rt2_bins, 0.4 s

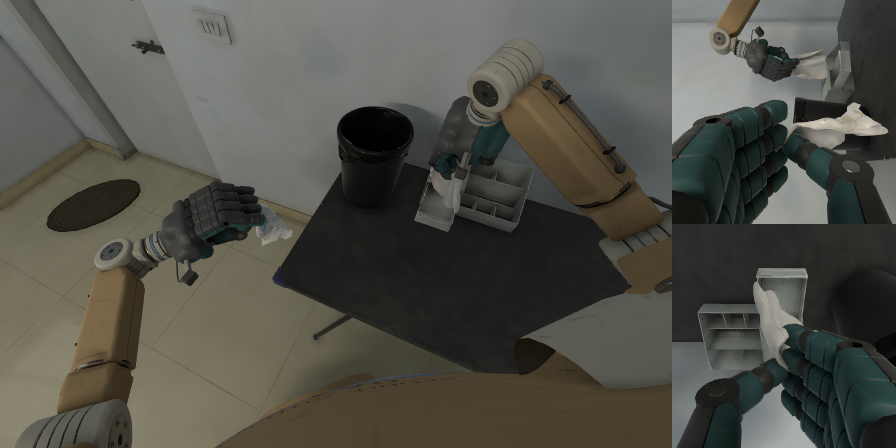R 479 -476 1027, 31 -29 -91, 71 71 1, 0, tips 0 -9 179, 43 8 184, 14 8 184, -14 8 184, -43 8 184. L 524 9 991, 6 -99 12, -2 -12 -99, 0, tips 0 11 179, 43 -7 184, 14 -7 184, -14 -6 183, -43 -6 183. Camera 88 -28 1488, 55 -20 -81, -35 -94 0

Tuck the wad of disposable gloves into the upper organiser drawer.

0 128 128 128 128 128 128 255 128 128 128 128 128 128 128 128 128 128 128 128 128 128 128 128 128 128 128 128 128 255 128 128 128 128 128 128 128 128 128 128 128 128 128 128 128
